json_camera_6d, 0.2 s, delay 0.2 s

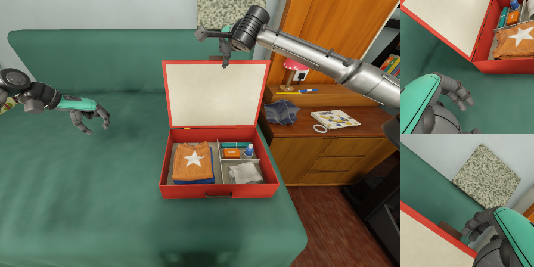R 83 -267 541, -2 26 97, -3 -97 26, 48, tips 15 15 124, 23 79 125, 7 78 125, -10 40 66, -21 39 60. L -360 -18 544, 0 73 68, -73 47 -50, 34, tips 15 -23 125, 24 -71 125, 7 -72 126, -10 -40 66, -22 -39 59. Base. Head 0 27. Camera 624, 0 -74 -68
{"right": {"position": [0.083, -0.267, 0.541], "rotation": [-1.000, 0.021, -0.023, -0.026, -0.965, 0.260], "gripper": 0.048, "thumb": [0.015, 0.015, 0.124], "index": [0.023, 0.079, 0.125], "middle": [0.007, 0.078, 0.125], "ring": [-0.010, 0.040, 0.066], "little": [-0.021, 0.039, 0.060]}, "left": {"position": [-0.360, -0.018, 0.544], "rotation": [0.688, 0.498, -0.527, -0.725, 0.469, -0.503], "gripper": 0.034, "thumb": [0.015, -0.023, 0.125], "index": [0.024, -0.071, 0.125], "middle": [0.007, -0.072, 0.126], "ring": [-0.010, -0.040, 0.066], "little": [-0.022, -0.039, 0.059]}, "base": [0.000, 0.000, 0.000], "head": [-0.001, 0.479]}

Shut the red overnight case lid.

{"right": {"position": [0.072, -0.296, 0.570], "rotation": [-1.000, 0.007, -0.019, -0.011, -0.974, 0.228], "gripper": 0.048, "thumb": [0.015, 0.015, 0.124], "index": [0.023, 0.078, 0.125], "middle": [0.007, 0.078, 0.125], "ring": [-0.010, 0.040, 0.066], "little": [-0.021, 0.039, 0.060]}, "left": {"position": [-0.360, -0.018, 0.544], "rotation": [0.688, 0.498, -0.527, -0.725, 0.470, -0.503], "gripper": 0.034, "thumb": [0.015, -0.023, 0.125], "index": [0.024, -0.071, 0.125], "middle": [0.007, -0.072, 0.125], "ring": [-0.010, -0.041, 0.065], "little": [-0.021, -0.039, 0.059]}, "base": [0.000, 0.000, 0.000], "head": [-0.001, 0.479]}
